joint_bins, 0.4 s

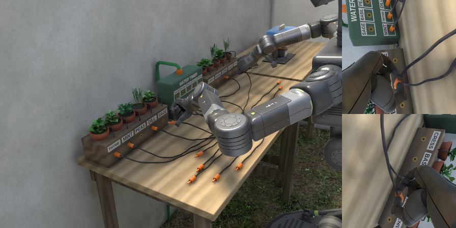R joints 111 68 -119 103 56 -42 -23, 570 -409 876, 45 -60 -66, 55 77 -32, 3, tips 18 34 106, 19 58 108, 6 45 63, -10 43 56, -22 41 51. L joints 73 60 -74 112 42 -53 -8, 569 271 873, 51 42 -75, -58 81 6, 3, tips 18 -34 106, 18 -58 108, 6 -45 63, -10 -43 56, -22 -42 51. Torso joints 227. Base. Camera -141 1270 1524, 53 -73 -44, -83 -56 -6

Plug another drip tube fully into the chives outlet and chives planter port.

135 129 123 95 208 141 9 0 127 125 130 127 131 130 128 128 128 128 128 128 128 128 128 141 89 119 113 144 129 103 0 128 128 128 129 128 128 128 128 129 128 128 128 128 128 128 129 128 128 128
